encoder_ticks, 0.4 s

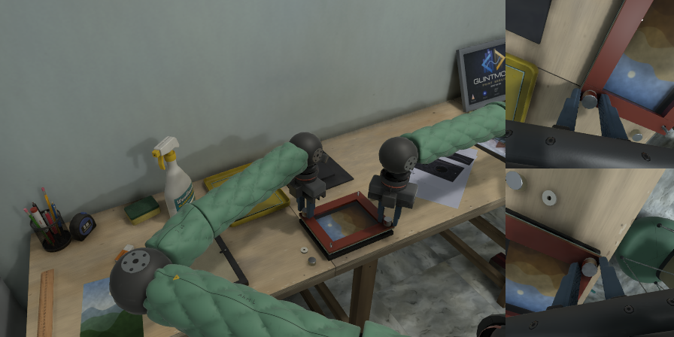R joints 88 37 -85 129 91 -93 -35, 551 -38 55, -1 0 -100, -80 -60 0, 28. L joints 92 44 -90 115 91 -90 -9, 693 133 54, 0 -1 -100, -98 -18 0, 27. Torso joints 450. Camera -35 563 844, 75 -29 -60, -42 -90 -9
3049,2469,1076,3518,3079,986,1654,28,3093,2551,1023,3356,3085,1024,1948,27,450

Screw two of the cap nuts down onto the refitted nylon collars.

3049,2468,1077,3518,3079,983,1073,28,3100,2551,1016,3357,3086,1026,2531,27,449
